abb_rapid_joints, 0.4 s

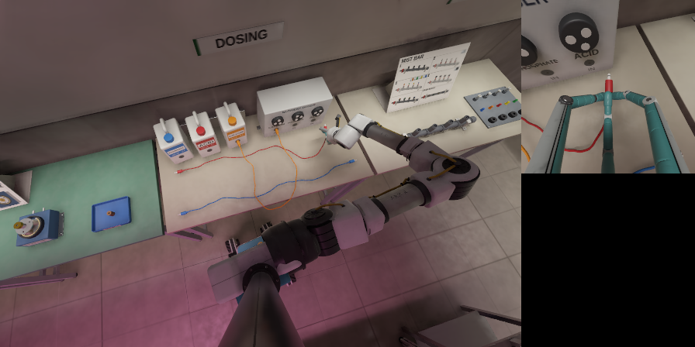R joints 31 103 -57 108 -119 35 -6, 458 -590 93, 54 -23 -81, -71 -64 -29, 8, tips 0 -7 200, 8 6 200, 12 -7 185. Torso joints 429. Base. Camera 31 -34 1078, 33 -14 -93, -39 -92 -1
MoveAbsJ [30.9,102.7,-56.8,107.9,-119.5,35.1,-6.4], vmax, fine, tool0;
g_MoveTo 7.7;
Set_thumb [0.0,-7.1,200.1];
Set_index [8.0,6.2,199.8];
Set_middle [11.6,-7.0,185.5];
Set_torso [429.3];
Set_base [0.0,0.0,0.0];

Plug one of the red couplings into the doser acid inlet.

MoveAbsJ [24.5,100.9,-58.6,98.8,-92.5,19.7,-48.3], vmax, fine, tool0;
g_MoveTo 4.5;
Set_thumb [0.0,3.8,196.1];
Set_index [-1.0,-7.8,194.7];
Set_middle [11.3,-6.5,186.0];
Set_base [0.0,0.1,0.0];
